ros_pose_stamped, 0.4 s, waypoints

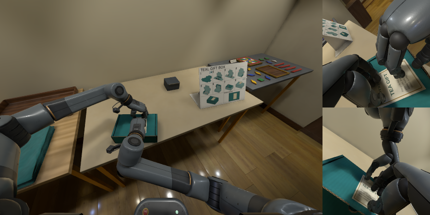R 456 121 893, 40 1 -92, 92 3 40, 19, tips 17 29 123, 25 65 124, 6 64 125, -14 65 121. L 537 131 878, -2 12 -99, -20 97 12, 25, tips 17 -28 124, 26 -71 125, 6 -68 126, -14 -66 121. Base. Head 0 45. Camera 129 1 1380, 71 0 -71, 0 -100 0
right_pose: {position: {x: 0.4556, y: 0.1213, z: 0.8927}, orientation: {x: 0.682, y: 0.702, z: 0.147, w: 0.143}}
right_gripper: {position: 0.0193}
right_thumb: {thumb_x: 0.0167, thumb_y: 0.0286, thumb_z: 0.1235}
right_index: {index_x: 0.0251, index_y: 0.0646, index_z: 0.1243}
right_middle: {middle_x: 0.0056, middle_y: 0.0644, middle_z: 0.1245}
right_ring: {ring_x: -0.0142, ring_y: 0.0647, ring_z: 0.1213}
left_pose: {position: {x: 0.5374, y: 0.1308, z: 0.8784}, orientation: {x: 0.101, y: -0.993, z: -0.063, w: 0.001}}
left_gripper: {position: 0.0252}
left_thumb: {thumb_x: 0.0173, thumb_y: -0.0279, thumb_z: 0.1237}
left_index: {index_x: 0.0257, index_y: -0.0711, index_z: 0.1253}
left_middle: {middle_x: 0.0056, middle_y: -0.0682, middle_z: 0.1256}
left_ring: {ring_x: -0.0143, ring_y: -0.0664, ring_z: 0.1208}
base: {forward: 0.0000, left: 0.0000, turn_left: 0.000}
head: {pan: -0.001, tilt: 0.786}

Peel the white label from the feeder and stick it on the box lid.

right_pose: {position: {x: 0.4449, y: 0.0617, z: 0.9117}, orientation: {x: 0.599, y: 0.748, z: 0.225, w: 0.177}}
right_gripper: {position: 0.0302}
right_thumb: {thumb_x: 0.0167, thumb_y: 0.0237, thumb_z: 0.1235}
right_index: {index_x: 0.0261, index_y: 0.0702, index_z: 0.1243}
right_middle: {middle_x: 0.0056, middle_y: 0.0701, middle_z: 0.1245}
right_ring: {ring_x: -0.0151, ring_y: 0.0704, ring_z: 0.1213}
left_pose: {position: {x: 0.5199, y: 0.1298, z: 0.8903}, orientation: {x: 0.102, y: -0.992, z: -0.069, w: 0.005}}
left_gripper: {position: 0.0268}
left_thumb: {thumb_x: 0.0172, thumb_y: -0.0279, thumb_z: 0.1237}
left_index: {index_x: 0.0257, index_y: -0.0709, index_z: 0.1259}
left_middle: {middle_x: 0.0056, middle_y: -0.0685, middle_z: 0.1257}
left_ring: {ring_x: -0.0144, ring_y: -0.0663, ring_z: 0.1209}
base: {forward: 0.0001, left: 0.0000, turn_left: -0.001}
